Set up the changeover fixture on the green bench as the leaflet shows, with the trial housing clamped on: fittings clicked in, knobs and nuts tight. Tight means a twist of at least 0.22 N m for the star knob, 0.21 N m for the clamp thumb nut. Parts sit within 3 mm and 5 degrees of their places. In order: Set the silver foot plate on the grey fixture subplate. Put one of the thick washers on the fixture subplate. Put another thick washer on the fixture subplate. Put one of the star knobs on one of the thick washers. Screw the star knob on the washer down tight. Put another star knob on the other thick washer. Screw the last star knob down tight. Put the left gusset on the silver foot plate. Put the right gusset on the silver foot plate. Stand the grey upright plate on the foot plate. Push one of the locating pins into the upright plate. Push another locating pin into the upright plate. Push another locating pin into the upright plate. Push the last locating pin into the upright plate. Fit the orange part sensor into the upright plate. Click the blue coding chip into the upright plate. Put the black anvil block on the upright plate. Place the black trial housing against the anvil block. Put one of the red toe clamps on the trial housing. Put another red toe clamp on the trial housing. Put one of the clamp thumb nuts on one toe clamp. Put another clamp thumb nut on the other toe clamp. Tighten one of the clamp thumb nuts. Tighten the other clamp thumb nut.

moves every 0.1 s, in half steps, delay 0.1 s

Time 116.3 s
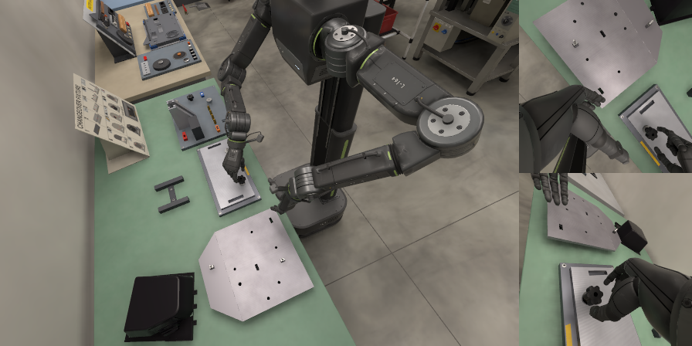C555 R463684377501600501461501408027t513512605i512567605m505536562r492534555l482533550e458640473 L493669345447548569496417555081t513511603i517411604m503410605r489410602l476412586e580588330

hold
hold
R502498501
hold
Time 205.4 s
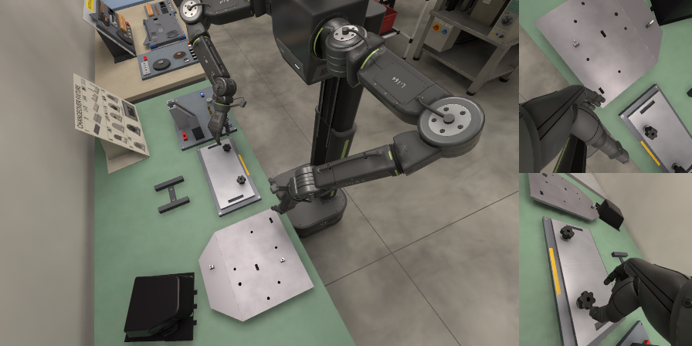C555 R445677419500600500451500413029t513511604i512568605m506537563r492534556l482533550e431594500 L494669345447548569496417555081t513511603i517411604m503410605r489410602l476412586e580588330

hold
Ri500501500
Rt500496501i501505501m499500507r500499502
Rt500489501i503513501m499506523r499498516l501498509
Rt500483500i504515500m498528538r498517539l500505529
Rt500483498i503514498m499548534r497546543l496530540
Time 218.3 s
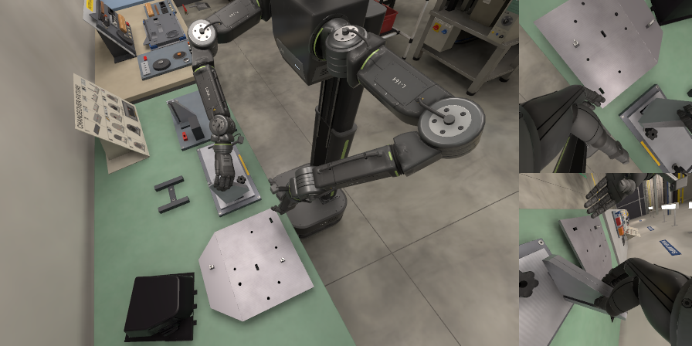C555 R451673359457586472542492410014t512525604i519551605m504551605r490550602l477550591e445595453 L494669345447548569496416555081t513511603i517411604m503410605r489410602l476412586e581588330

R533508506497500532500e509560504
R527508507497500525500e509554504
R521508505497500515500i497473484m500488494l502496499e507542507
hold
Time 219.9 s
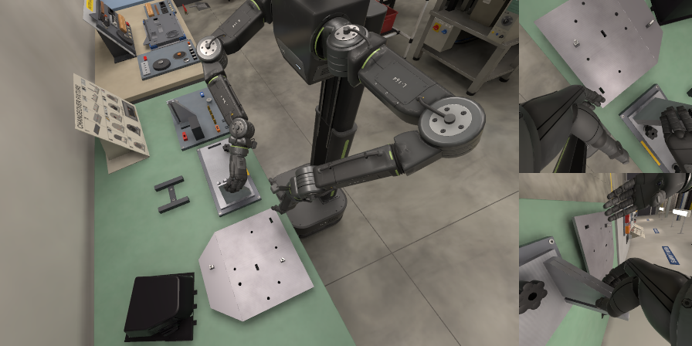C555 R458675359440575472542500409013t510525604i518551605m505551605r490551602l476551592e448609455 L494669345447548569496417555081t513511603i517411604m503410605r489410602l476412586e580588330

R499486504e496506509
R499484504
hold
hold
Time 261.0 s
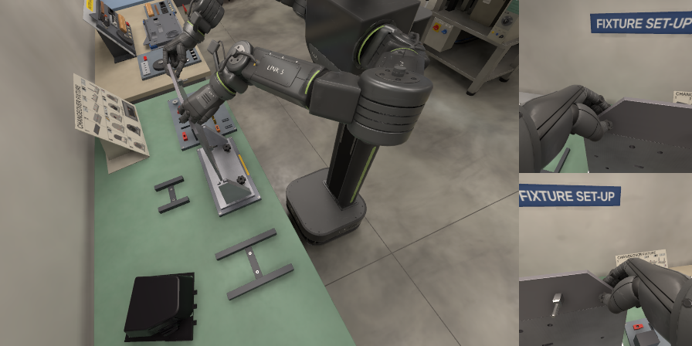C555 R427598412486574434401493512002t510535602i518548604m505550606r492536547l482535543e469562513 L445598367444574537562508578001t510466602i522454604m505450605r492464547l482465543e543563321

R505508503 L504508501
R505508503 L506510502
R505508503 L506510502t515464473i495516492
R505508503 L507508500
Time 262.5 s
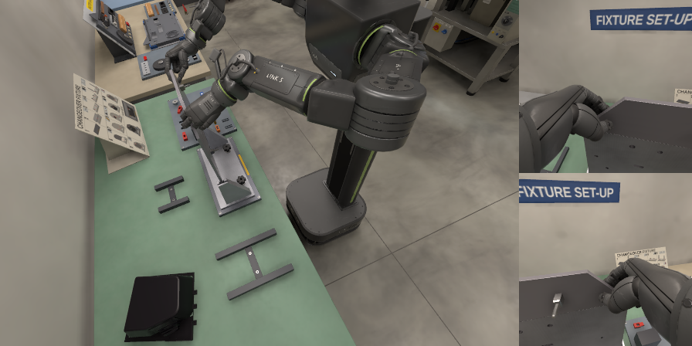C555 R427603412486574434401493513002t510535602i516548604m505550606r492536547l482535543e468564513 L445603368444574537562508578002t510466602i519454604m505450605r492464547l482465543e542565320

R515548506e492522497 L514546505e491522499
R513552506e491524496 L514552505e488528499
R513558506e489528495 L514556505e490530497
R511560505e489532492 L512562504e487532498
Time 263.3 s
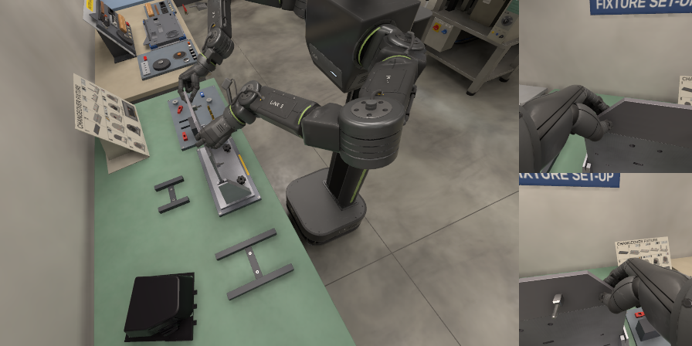C555 R429623413485574434401492513002t510535602i516548604m505550606r492536547l482535543e465574512 L447623368443574537562508578002t510466602i519454604m505450605r492464547l482465543e540575319

R508530503t514535474i501485493m499471477e493518493 L508530503e490518503
R508522503e496514492 L509522501e492514501
R508518503i499487494e496512492 L507518500e493512503
R505516503t515536473i495492496m499471476e496512492 L506516502e493512503
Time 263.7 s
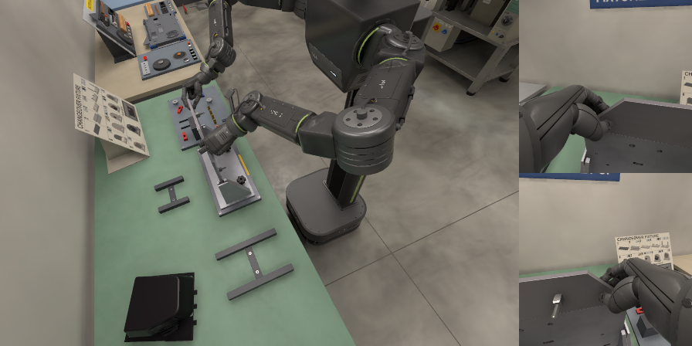C555 R430630413485574434401493514001t510535602i524545604m505551606r492536547l482535543e464578511 L448630369443574537562508578002t510466602i519454604m505450605r492464547l482465543e538578319

R505512503e497510493 L504512501e494510501
R505506503i496490495e496506495 L504506501e494506505
Re498502496 Le495502504
hold
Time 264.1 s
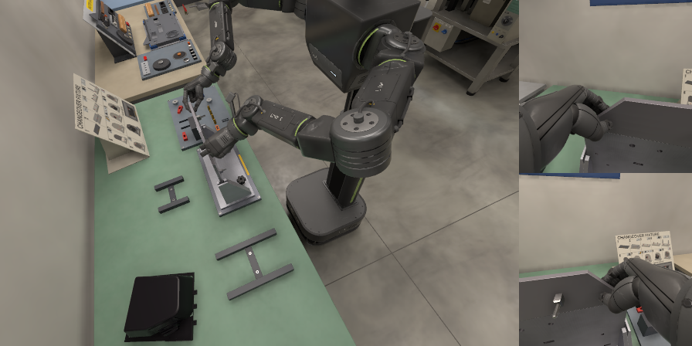C555 R430632413485574434401492513001t510535602i520547604m505551606r492536547l482535543e464579511 L448632369443574537562508578002t510466602i519454604m505450605r492464547l482465543e538580319

hold
Ri497488494
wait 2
R503500502500500500500t509520490i499493498m499483490 L502500501500500500500t509479490i499508497m499516491
R503498502t500501500i501500500m500499500 L502498501t499500500i500501500m500501500
Rt500499500i501501500m499501500 L504498501t500501500i500499500m501499500
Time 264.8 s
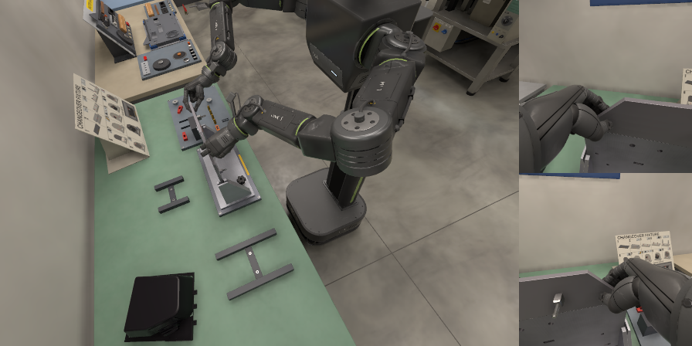C555 R430632413485574434401492513002t510535602i519548604m506551606r492536547l482535543e464580511 L448632369443574537562508578002t510466602i519454604m504449605r492464547l482465543e538580320

Rt500499500m498501500 Lt501501500i500498500
Rt500498499i500501499m499501499 Lt502501500i500498500m501499499
R500496503t500498500i500502500m500502500 L503496500t501502500i500498500m500498499
R497486515t502488501i500510500m500507499r500500501l500500502 L508486489t502511501i500491500m500492499r500500501l500502502
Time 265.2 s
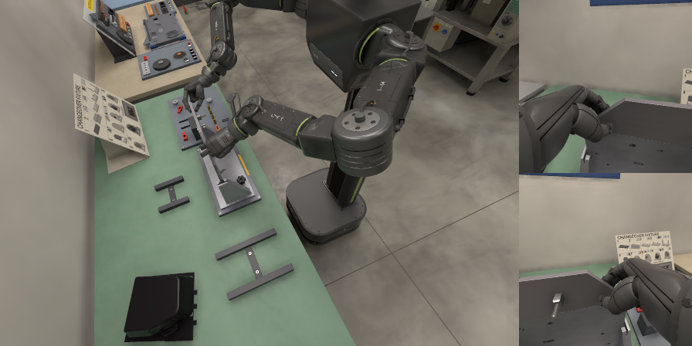C555 R430632414485574434401492513007t509532602i520550604m505554606r492536547l482535543e464580511 L448633369443574537562508578007t510469602i520451605m505447605r492464547l482465543e538580319

R492474529t503486502i500512501m500508499r500498505l500499503 L514472473t503515501i500490500m500490499r500502505l500501502
R487460542i500508501m500505499l501498503 L520458458t502511501m500494500l501502505
R484456550502498501500i500502501r500499503l500499504e527476549 L526448450499502502500t501505501i500495501m500499501r500501503l500500503e556474476
R486470554505488503500t501498501m500499500r500500502e531480554 L538436446498510506500r500500502l500500502e579474472
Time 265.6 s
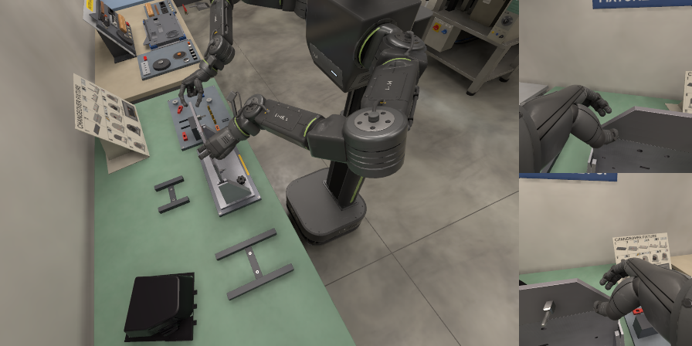C555 R428628418485574434401492513029t512519604i520561605m505562605r492534552l482533546e466578515 L450628364443574537562508578030t512482603i520441605m505438605r492466552l482467546e542579317

R492492556510478507500l500500503e532490555 L550428447495518511500r500500502l500500501e602480467
R498512555513468509500r500500502e532502555 L565416446492528519500l500500501e628490468
R502526553516462512500e532504552 L575408446488534524500r500500502l500500501
R503532551515458513500i500501500r500500502 L582406443487538525500l500500501
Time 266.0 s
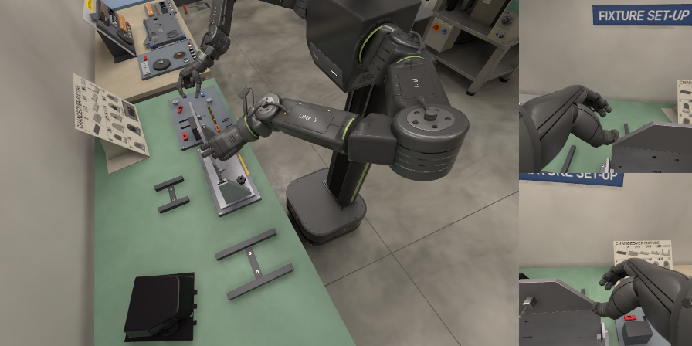C555 R426627427491577437401488500030t513518605i520560606m505561605r492534554l482533549e471576524 L458616355443571541569515571030t512482604i520439606m505439606r492466554l482467548e558575312

R504536550517458514500 L585416443487540525500l501501502
R504536550518458513500e525512535 L589456440489540526500r500500501
R504538550518458513500e522506528 L587502439490536525500
R505540548519458511500e518500523 L577554447492528521500
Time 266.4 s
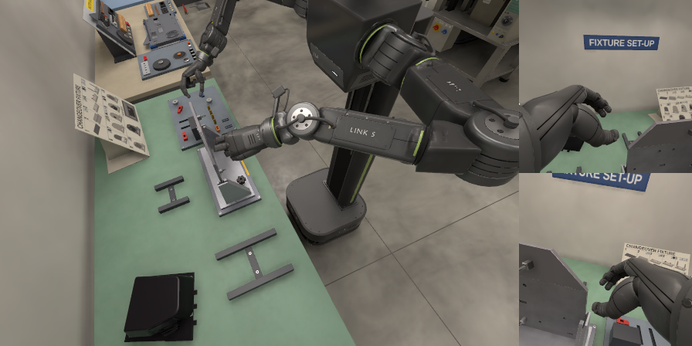C555 R427634436499583444405482475030t513518605i520561606m505561605r492534555l482533550e476578532 L472605345443567548580530552030t512482604i520439606m505439606r492466555l482467550e584579311

R505538548518458513500e514484512 L561590455494520515500
R505534545516460512500e508468503 L549610466496512509500
R504532542515462510500e505466493 L541614473498510506500
R501528540515466510500e505478496 L536606477498508503500
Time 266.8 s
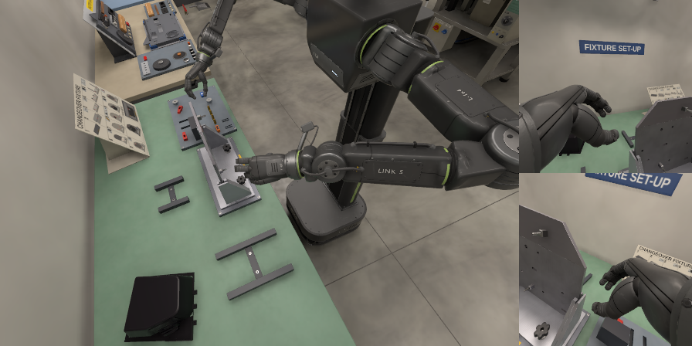C555 R428640443506588453415480451030t513518605i520561606m505561605r492534555l482533550e479576535 L482619338443563552582539542030t512482604i520439606m505439606r492466555l482467550e598589313

R501526537512470511500e505502506 L534598480498506503500
R503524534512472511500e510534517 L530590482498506503500
R506526533512470511500 L533594482498506503500
R507528539515464510500 L535606478498508503500
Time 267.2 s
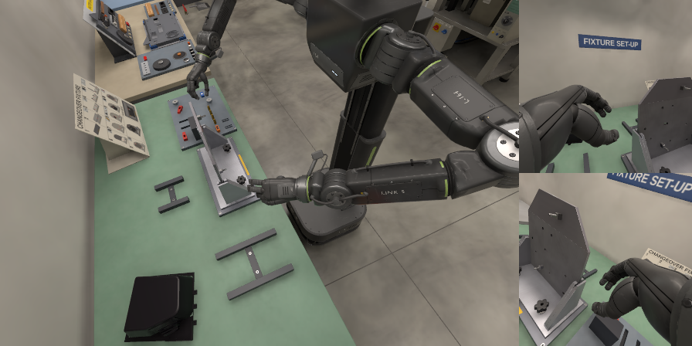C555 R428645450508592461426479436030t513518605i520561606m505561605r492534555l482533550e480576536 L487635334444562554583541538030t512482604i520439606m505439606r492466555l482467550e600590314

R508532545516460512500 L539620476497508505500
R508534547516458512500 L541628473497508505500e451516490
R508536547515456513500 L540618475497508505500e450526491
R508536547515456513500 L534596480498506503500e457530494
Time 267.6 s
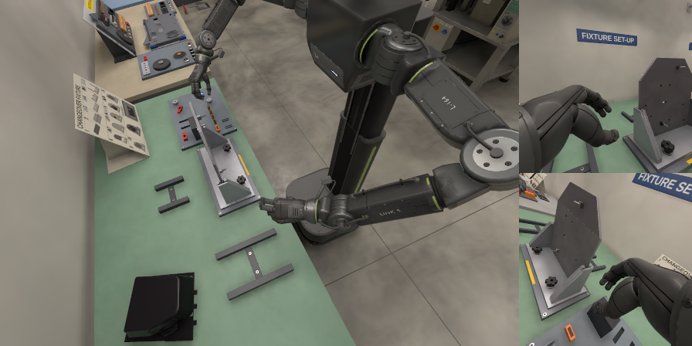C555 R429651457510595471444482419030t513518605i520561606m505561605r492534555l482533550e482585540 L493655330444562556583545534030t512482604i520439606m505439606r492466555l482467550e594592312

R507536549517456514500 L524566487e472524498
R507538549518456513500 L513536495499502502500
R507538549518456513500
R508538547518458513500
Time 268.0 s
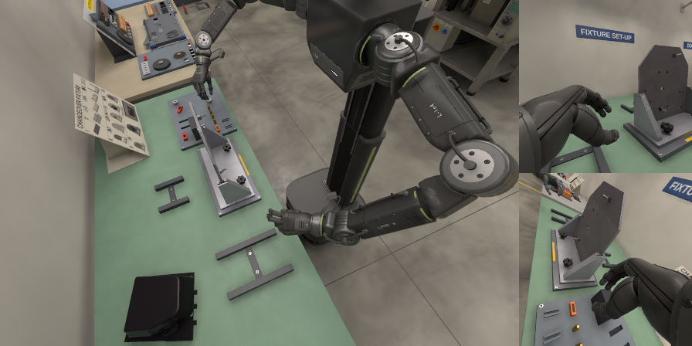C555 R430657465509598483467487407030t513518605i520561606m505561605r492534555l482533550e483588540 L497666328445561557583546531030t512482604i520439606m505439606r492466555l482467550e589596311

R508538547518458513500 L503500500
R508538547518458513500
R508534545516462512500
R506526536515470510500
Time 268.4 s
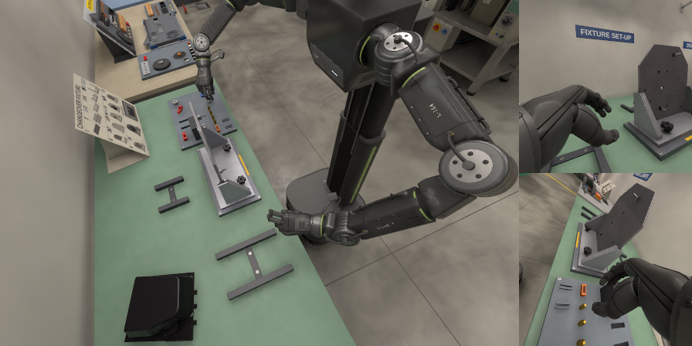C555 R431664473504600494491495401030t513518605i520561606m505561605r492534555l482533550e482590539 L497666328445561557583546531030t512482604i520439606m505439606r492466555l482467550e589596312

R505518523510478507500
R504510512
hold
hold
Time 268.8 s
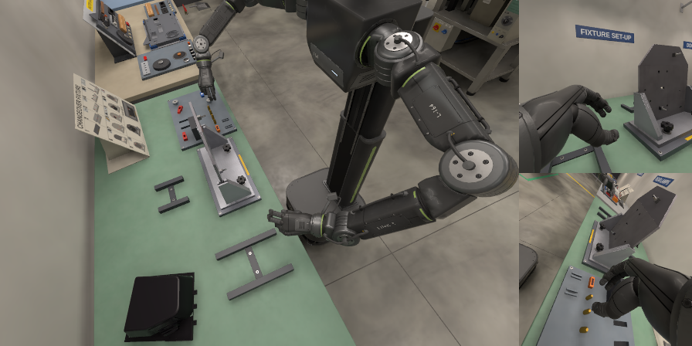C555 R431667477500600500504500400030t513518605i520561606m505561605r492534555l482533550e482591539 L497666328445561557583546531030t512482604i520439606m505439606r492466555l482467550e589596311

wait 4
R500500500 L499500502
hold
hold
hold
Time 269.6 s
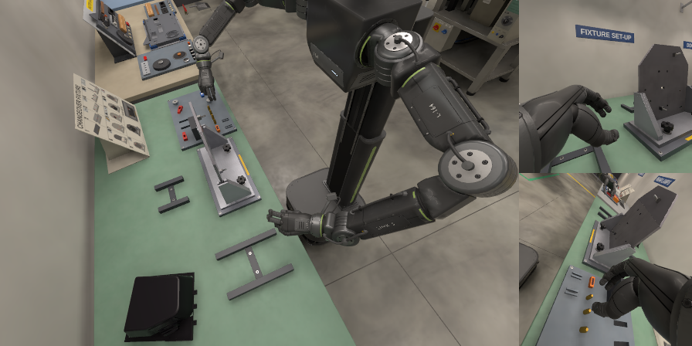C555 R431667477500600500504500400030t513518605i520561606m505561605r492534555l482533550e481591539 L497666328445561557583546531030t512482604i520439606m505439606r492466555l482467550e589596311

hold
hold
B503492500
B509478501
R497502508500500500500 B515465502
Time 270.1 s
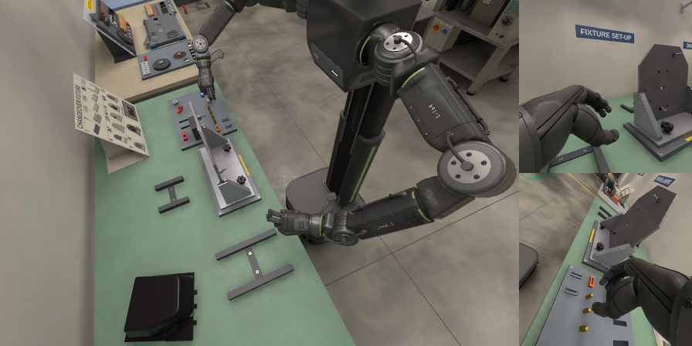C555 R430667478500600500504500400030t513518605i520561606m505561605r492534555l482533550e481591540 L496666329445561557583546531030t512482604i520439606m505439606r492466555l482467550e588596312

B518460502
R492506511 B517463502
B512473501
hold
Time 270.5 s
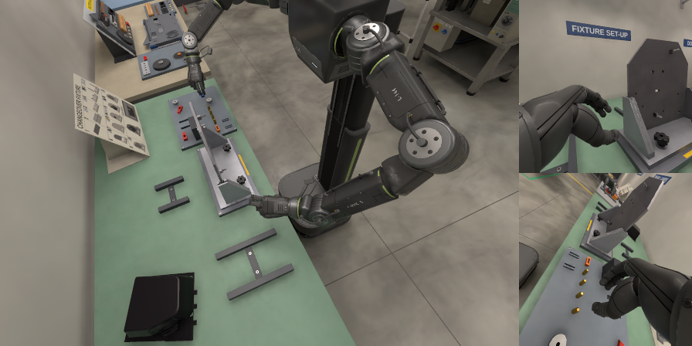C555 R415669492501600500504500400030t513518605i520561606m505561605r492534555l482533550e468591551 L482666343445562556583546531030t512482604i520439606m505439606r492466555l482467550e576596324

hold
hold
hold
hold
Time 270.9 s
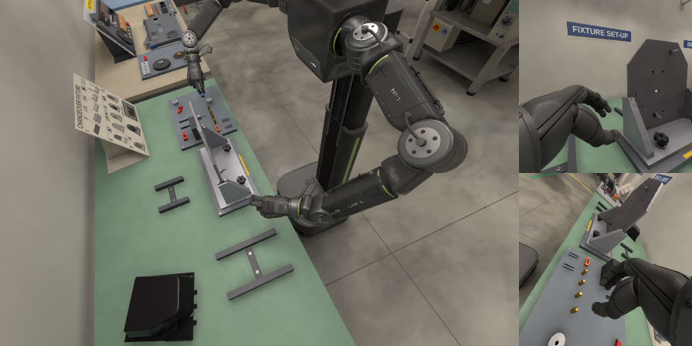C555 R417666490500600500504500400030t513518605i520561606m505561605r492534555l482533550e466591553 L484666341444561556583546532030t512482604i520439606m505439606r492466555l482467550e575596327

hold
hold
hold
hold
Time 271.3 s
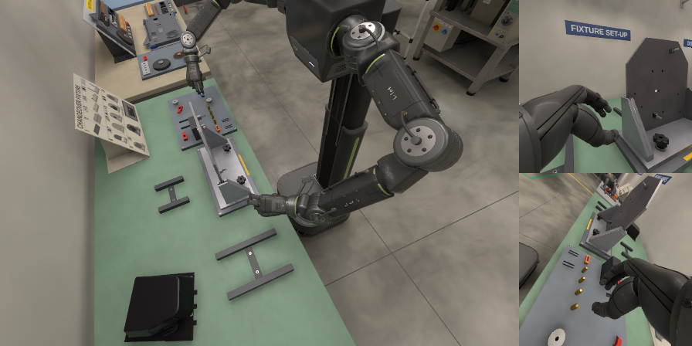C555 R415668492501600500504500400030t513518605i520561606m505561605r492534555l482533550e466591553 L482666343445561556583546531030t512482604i520439606m505439606r492466555l482467550e574596326

hold
hold
hold
hold
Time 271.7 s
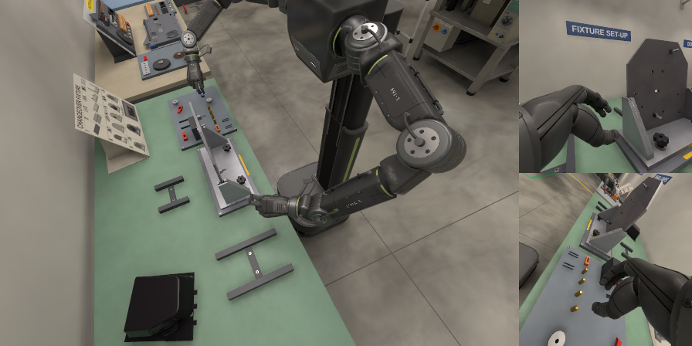C555 R416667491500600500504500400030t513518605i520561606m505561605r492534555l482533550e466591553 L483666342444561556583546532030t512482604i520439606m505439606r492466555l482467550e574596326

R503504502500506500500t500504500i500496500m500496500
R503508502500514500500t500507499i500496499m500497499
R505516503500526500500t502522493i499488497m500489496r500500498l500500499
R505522503499536502500t500505499i500497499m500497499r499500500l500500501
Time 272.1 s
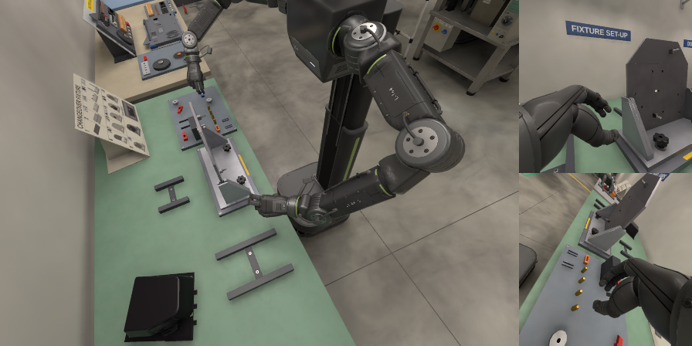C555 R416668491501600500500500400022t513523604i520557605m505557605r492534555l482533550e466591553 L482666342444561556583546531030t512482604i520439606m505439606r492466555l482467550e574596326

R504526505499542502500t502515495i499492498m500492498r500500499l500500499
R504528505499546502500t499489503i501505501m500504502r500500501l500500501
R503530507500546500500i501504502r500500501
R504532505500546500500
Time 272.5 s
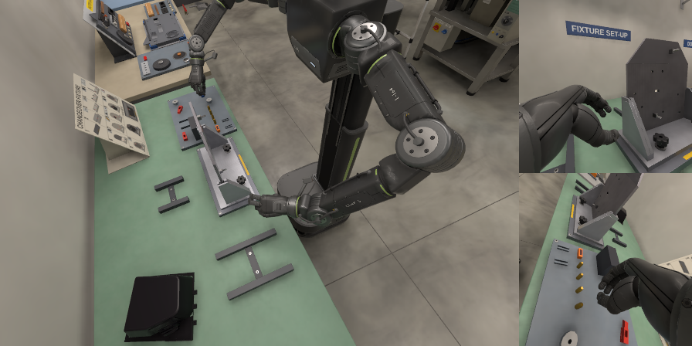C555 R416673492500600500476500403010t513531602i520553604m505553604r492534555l482533550e468592555 L482666342444561556583546531030t512482604i520439606m505439606r492466555l482467550e574596326

R505546503499540502500
R503562502499532502500
R504568501
R502560501500510500500
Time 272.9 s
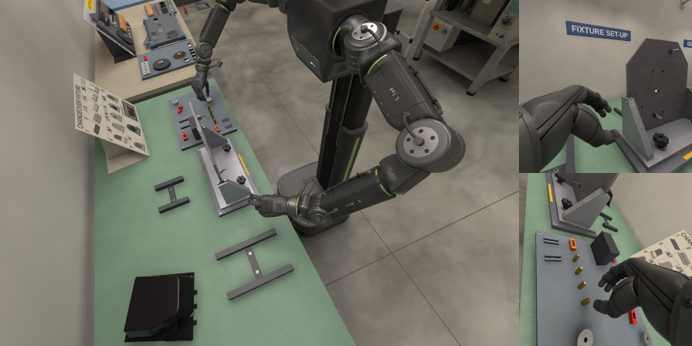C555 R416681493500600500455500411021t513522604i520556606m505556605r492534555l482533550e469593555 L482666342444561556583546531030t512482604i520439606m505439606r492466555l482467550e574596326

R502540501
hold
hold
hold
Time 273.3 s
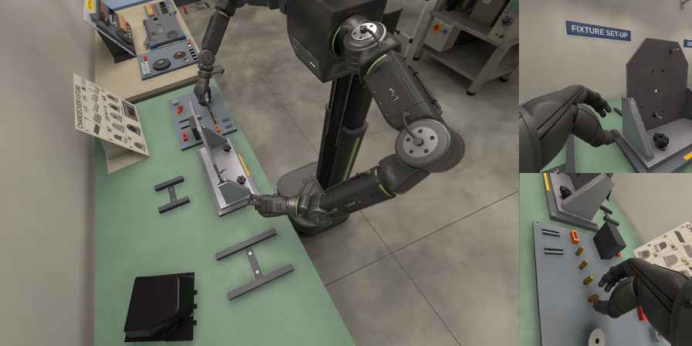C555 R416688493500600500453500412022t513522604i520556606m505556605r492534555l482533550e466596553 L482666342445561556583546531030t512482604i520439606m505439606r492466555l482467550e574596326

hold
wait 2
R497512500499498502500
R494526501t500502500i500495499m500498500
R496536502502498501500t500504500i500493499m500496500
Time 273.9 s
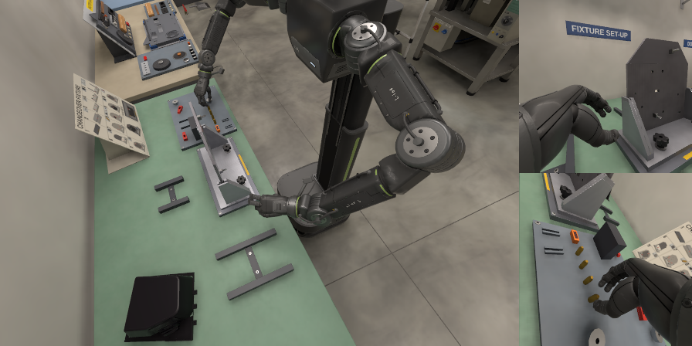C555 R416688493500600500453500412022t513522604i520556606m505556605r492534555l482533550e466596553 L482666342444561556583546531030t512482604i520439606m505439606r492466555l482467550e574596326

R496534502m500496500
R499524502t500504500i499496500m500496500
Rt500503500i500496500m500496500
Rt500503500i500496500m500496500
